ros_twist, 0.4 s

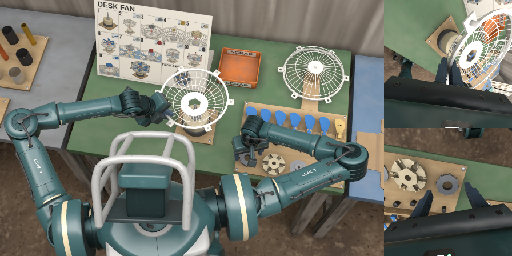R 302 -312 51, 0 0 -100, -6 100 0, 70. L 432 -65 176, 18 -47 -86, 31 -80 51, 7. Base. Camera -296 -85 1574, 43 -3 -90, -15 -99 -4

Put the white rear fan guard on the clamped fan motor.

right_twist: {linear: {x: 0.000, y: 0.000, z: 0.000}, angular: {x: 0.00, y: 0.00, z: 0.00}}
right_gripper: {position: 0.070}
left_twist: {linear: {x: 0.002, y: -0.001, z: -0.130}, angular: {x: -0.05, y: -0.02, z: 0.00}}
left_gripper: {position: 0.000}
cmd_vel: {linear: {x: 0.000, y: 0.000}, angular: {z: 0.000}}
